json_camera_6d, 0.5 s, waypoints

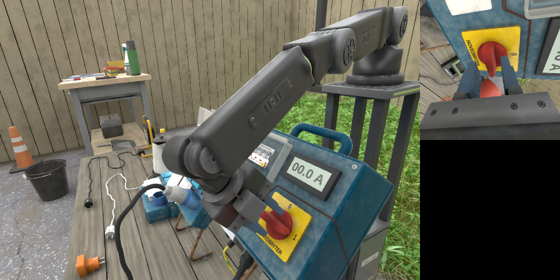R 92 129 397, 67 59 45, 63 -77 6, 34. Camera 654, -7 -94 -35
{"arm": {"position": [0.092, 0.129, 0.397], "rotation": [-0.384, -0.242, 0.891, 0.635, -0.770, 0.064], "gripper": 0.034}}

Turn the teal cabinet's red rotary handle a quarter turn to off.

{"arm": {"position": [0.105, 0.141, 0.407], "rotation": [-0.396, -0.252, 0.883, 0.605, -0.795, 0.044], "gripper": 0.000}}
